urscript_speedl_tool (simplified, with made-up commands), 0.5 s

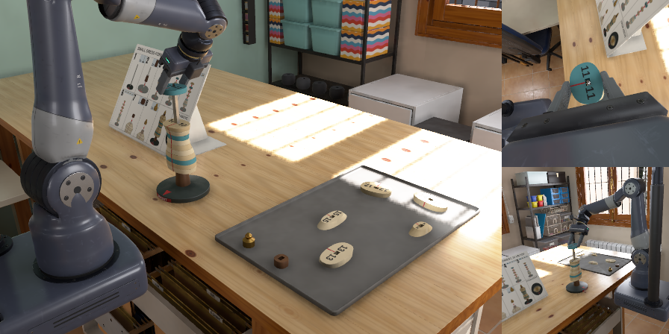R -198 357 1226, -46 77 45, 70 0 71, 58. Base. Camera 647, -1 43 90, 100 3 0

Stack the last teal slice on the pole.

speedl(in_tool([-0.041, -0.001, 0.050, 0.00, 0.00, 0.00]), a=5)
rq_move(132)
set_base([0.000, 0.000, 0.000])
